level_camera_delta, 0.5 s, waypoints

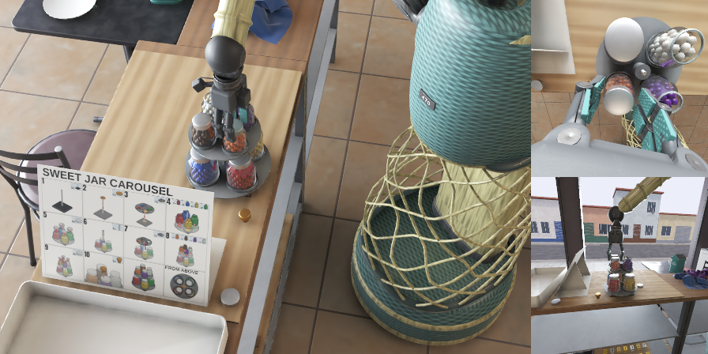R -115 1336 1158, 0 100 -1, 46 0 89, 57. Base. Camera 2388, -2 80 60, 100 3 0

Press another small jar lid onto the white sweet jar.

R512467544500518500500 B500500500
